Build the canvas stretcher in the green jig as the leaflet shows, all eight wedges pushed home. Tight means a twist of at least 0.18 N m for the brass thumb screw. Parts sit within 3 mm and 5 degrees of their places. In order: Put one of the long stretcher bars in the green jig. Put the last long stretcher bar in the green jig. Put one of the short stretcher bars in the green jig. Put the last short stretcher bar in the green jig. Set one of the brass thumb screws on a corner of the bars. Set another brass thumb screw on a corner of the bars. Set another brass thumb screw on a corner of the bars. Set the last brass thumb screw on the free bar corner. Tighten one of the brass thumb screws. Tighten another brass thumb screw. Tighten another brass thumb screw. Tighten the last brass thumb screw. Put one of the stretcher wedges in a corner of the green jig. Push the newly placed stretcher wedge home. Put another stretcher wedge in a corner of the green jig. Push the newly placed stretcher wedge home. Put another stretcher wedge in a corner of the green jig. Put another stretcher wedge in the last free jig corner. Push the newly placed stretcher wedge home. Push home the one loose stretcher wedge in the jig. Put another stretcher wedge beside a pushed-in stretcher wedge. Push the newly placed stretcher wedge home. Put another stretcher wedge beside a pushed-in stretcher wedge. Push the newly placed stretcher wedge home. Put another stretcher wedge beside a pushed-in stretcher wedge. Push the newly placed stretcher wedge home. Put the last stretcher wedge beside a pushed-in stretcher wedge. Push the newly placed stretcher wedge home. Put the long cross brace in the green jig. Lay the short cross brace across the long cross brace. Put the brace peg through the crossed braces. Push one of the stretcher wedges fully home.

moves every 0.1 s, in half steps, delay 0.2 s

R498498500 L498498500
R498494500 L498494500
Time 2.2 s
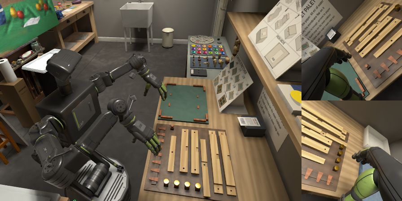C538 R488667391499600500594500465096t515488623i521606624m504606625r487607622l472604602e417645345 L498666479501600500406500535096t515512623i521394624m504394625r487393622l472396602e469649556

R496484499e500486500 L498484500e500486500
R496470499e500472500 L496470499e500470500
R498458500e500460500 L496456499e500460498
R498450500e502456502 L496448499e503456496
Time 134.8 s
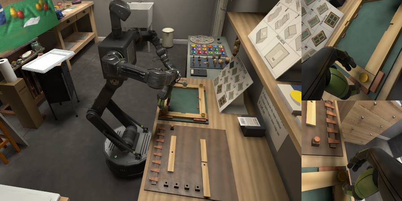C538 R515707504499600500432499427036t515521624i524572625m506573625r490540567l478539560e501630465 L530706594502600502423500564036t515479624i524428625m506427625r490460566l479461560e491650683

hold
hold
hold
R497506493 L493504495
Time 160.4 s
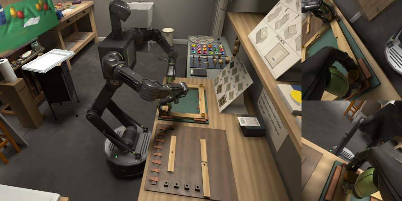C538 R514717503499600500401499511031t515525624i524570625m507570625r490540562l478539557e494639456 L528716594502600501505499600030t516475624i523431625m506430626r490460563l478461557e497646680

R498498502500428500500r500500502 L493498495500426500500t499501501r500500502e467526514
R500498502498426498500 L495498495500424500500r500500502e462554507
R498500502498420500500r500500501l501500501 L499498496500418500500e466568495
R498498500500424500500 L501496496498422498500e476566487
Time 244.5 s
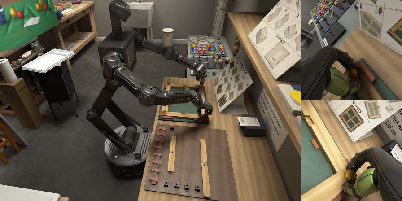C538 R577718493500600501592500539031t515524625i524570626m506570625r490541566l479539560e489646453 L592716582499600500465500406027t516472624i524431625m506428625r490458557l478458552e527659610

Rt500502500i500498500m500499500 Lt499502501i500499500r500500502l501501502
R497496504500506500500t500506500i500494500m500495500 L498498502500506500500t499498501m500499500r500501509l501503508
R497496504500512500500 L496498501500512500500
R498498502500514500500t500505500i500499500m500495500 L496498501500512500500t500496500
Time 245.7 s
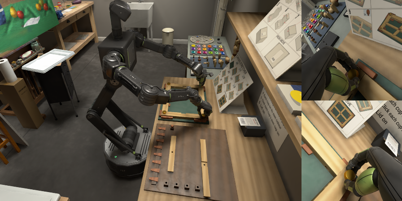C538 R577718494500600501600500509019t514531624i525565626m506566625r490541561l479540555e490647454 L592716582499600501438500422019t516465623i523432625m506430625r490459561l479461556e526660621

R499498504498598500500t502515495i498490497m500492497l500500498 L495498503500602500500t500485495i499509498l500500498e485484597
R502498502498608500500t503517495i498489497m500491497r500501497l500501498 L495498503498612500500t501484495i499510498m500510497r500499497l500499498
R502498502500610500500t503519493i497488496l500501498 L495498503498614502500l500499498
R502498502500602500500i498489497 L495498503500608500500t501484494r500499498e486468562
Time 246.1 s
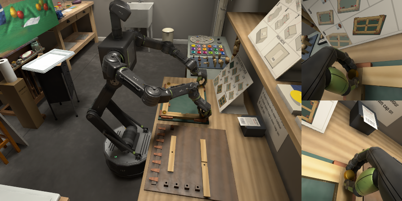C538 R578718494500600500581500442019t515531624i525564625m506565625r490541558l479540553e496653463 L591716583500600502401500485018t516466623i523433625m506431625r490459559l479460553e523658642

R500498500500586500500t504520493r499501499l500501499 L498498502498590500500
R500498500500572500500i498490497l500501499 L498498502498574500500t501483494r500499499l500499499
R500498500500564500500t504519494 L498498500500568500500
R500498500500544502500r500501499 L498498500500548500500
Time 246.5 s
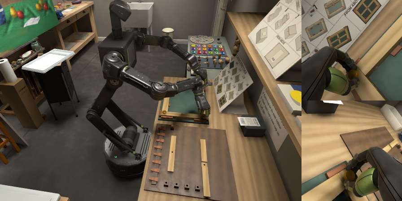C538 R578717494501600500528499404019t514531624i525564626m506565625r490542557l478542551e505656481 L591716584500600501415499552018t516466623i523434625m506432625r490458557l478459552e521652652

R498498500500520502500
R498498500500504500500r500501499
Rt504515496i499492498m499494498
Rt503512497i499493498m500495498 Lt500484494i499507498m500507497r499499499
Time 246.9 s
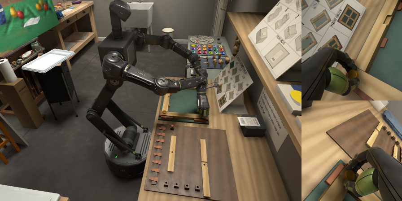C538 R579717494500600499508499400019t514531624i524564626m506565625r490543556l478542551e507656488 L591716584500600501428499569018t516466623i523434625m506432625r490458556l478459551e521651652

R498498500500494500500t502506499i499497499m500498499 L498498498500496498500t500493498i500503499m500503499r500499500
R498498500500486500500t500499500i500501500m501500500 L498498498500488498500t500501500i500499500m500499500r500501500
R498498500502466498500t500498500i500502500m500502500e491496462 L497498495500466500500t500502500i500497500m500497500r500501500
R498498500502444498500t499496500i500504500m500504500 L497498495500442502500t500503500i500496500m500497500
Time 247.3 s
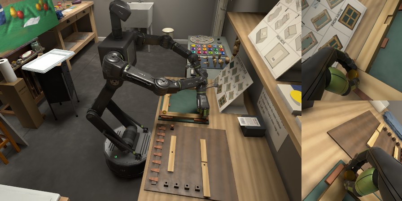C538 R579717494500600499513499401021t515530624i524566626m506566625r490543556l478542551e507656487 L591716584501600501425500566020t515468624i524434625m506431625r490457556l478459551e521652652

R496498499500430500500t500496500m500504500 L497498495500426500500m500498500
R494498497500418500500 L499496496500414500500t500503500i500499500r500500501
R494498497500408500500m501500500r500499502l500499501e459486419 L499496496500404500500t500505500m500502500r500501504l501502503
R494498497502404500500t500499500m500499500r500498504l500498504 L501496496502398498500l501502505
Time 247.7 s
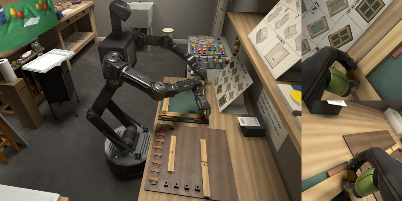C538 R578717495500600499559499419029t514526624i524570626m506570625r490543556l478542551e500655471 L591716583499600501402499520026t515471624i524430625m506428625r490458556l478459551e522654648

R494498497502404500500t500499500l501498506 L501498496502396498500t500504500r500501507
R495498495502406500500r500499506l500499504e462482446 L501498496500398500500
R496498497500408500500t501499500l500500502 L500500498500402502500r500500503l500500502
R498496498502420498500m500501500r500500504l500500502e487472475 L498500500502416502500r500500501
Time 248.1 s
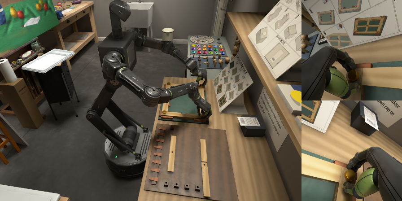C538 R577718494499600500598501478030t514525624i524570626m506569625r490541561l478540556e491651457 L592716583500600500415500447030t515476624i523431625m506430625r490460563l479461556e525659631

R498496498502432498500r500500502 L498498502502428500500m501501500l500500502
R498496498500440498500r500500502 L498498502500436500500t500500501
R500496500500458498500l501500501 L498498502500456502500
L496498501500480502500m500502500
